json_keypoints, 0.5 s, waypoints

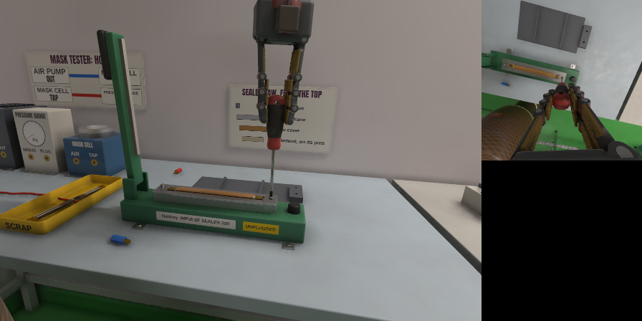R 448 -397 247, 1 0 -100, 5 -100 0, 31. Base. Camera -34 -313 296, 96 -4 -29, -4 -100 3
{"arm": {"points": [446.3, -397.5, 367.3, 446.4, -371.6, 247.4, 448.9, -422.6, 247.2]}, "base": [0.0, 0.0, 0.000]}

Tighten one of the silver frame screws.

{"arm": {"points": [445.2, -398.1, 373.5, 440.7, -390.4, 253.4, 451.4, -407.3, 253.6]}, "base": [-0.1, 0.0, 0.000]}
